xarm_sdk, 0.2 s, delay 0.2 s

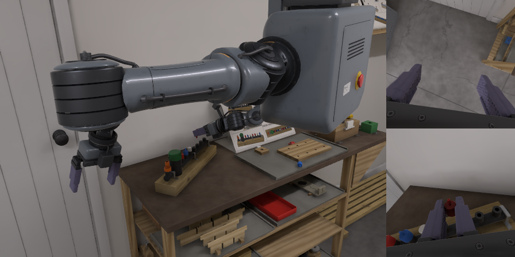R 582 -216 157, 91 11 -40, 10 -99 -6, 19. L 407 433 269, 31 16 -94, -14 -97 -21, 94. Base. Camera -289 824 692, 61 -71 -36, -77 -64 -5
right.set_servo_cartesian([581.7, -216.5, 157.2, -172.0, -66.3, -1.6])
right.set_gripper_position(176)
left.set_servo_cartesian([406.8, 433.2, 269.3, -167.4, -15.9, -12.0])
left.set_gripper_position(850)
base.move(0.0, 0.0, 0.0)

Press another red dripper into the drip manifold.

right.set_servo_cartesian([579.1, -194.1, 136.1, -179.8, -69.9, 5.9])
right.set_gripper_position(89)
left.set_servo_cartesian([406.5, 432.9, 269.5, -167.5, -15.9, -12.0])
base.move(0.1, 0.1, 0.0)
